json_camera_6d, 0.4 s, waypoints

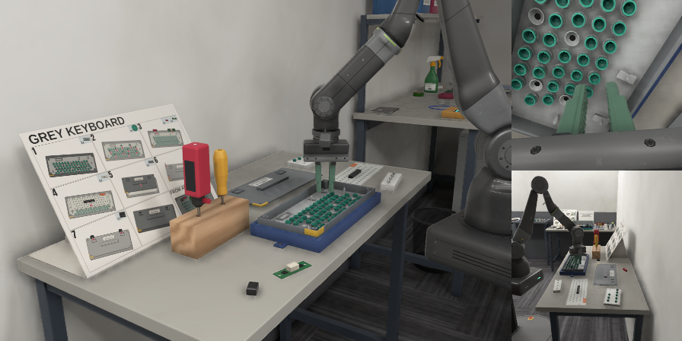R 178 43 1235, 2 96 28, -100 0 8, 20. Base. Camera 448, -2 -96 -28
{"arm": {"position": [0.178, 0.043, 1.235], "rotation": [-0.076, 0.284, -0.956, -0.997, 0.000, 0.079], "gripper": 0.020}, "base": [0.000, 0.000, 0.000]}

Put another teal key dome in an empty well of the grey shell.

{"arm": {"position": [0.159, -0.013, 1.380], "rotation": [-0.076, 0.284, -0.956, -0.997, -0.001, 0.078], "gripper": 0.020}, "base": [0.000, 0.000, 0.000]}
